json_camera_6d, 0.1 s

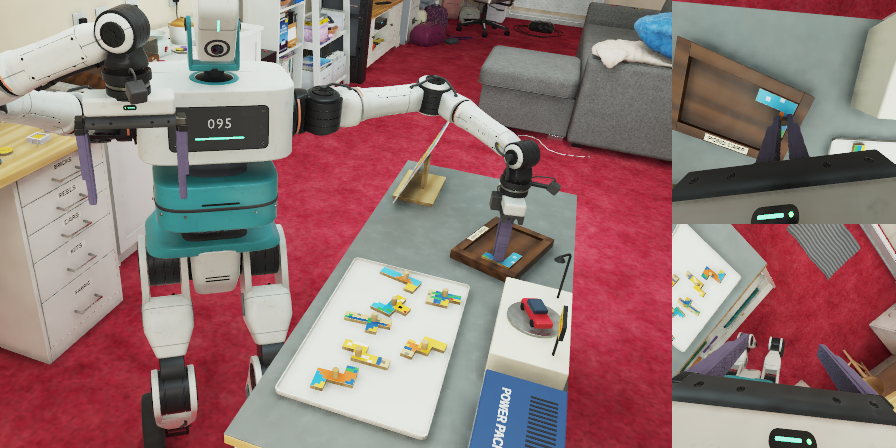R -319 -51 1006, -7 86 50, -96 8 -27, 128. L 392 72 1496, -7 87 49, -13 48 -87, 12. Base. Camera 825, 7 -86 -50
{"right": {"position": [-0.319, -0.051, 1.006], "rotation": [0.277, 0.496, -0.823, -0.958, 0.080, -0.275], "gripper": 0.128}, "left": {"position": [0.392, 0.072, 1.496], "rotation": [0.989, 0.123, -0.079, -0.129, 0.481, -0.867], "gripper": 0.012}, "base": [0.000, 0.000, 0.000]}

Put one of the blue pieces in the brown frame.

{"right": {"position": [-0.319, -0.051, 1.006], "rotation": [0.277, 0.496, -0.823, -0.958, 0.080, -0.275], "gripper": 0.128}, "left": {"position": [0.391, 0.077, 1.496], "rotation": [0.989, 0.122, -0.080, -0.129, 0.480, -0.868], "gripper": 0.000}, "base": [0.000, 0.000, 0.000]}
